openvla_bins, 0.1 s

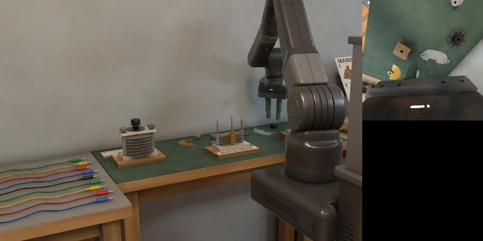R 355 -18 1718, 3 97 24, -84 -11 53, 28. Base. Camera 494, -3 -97 -25

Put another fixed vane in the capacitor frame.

128 133 129 128 128 128 65 128 128 128
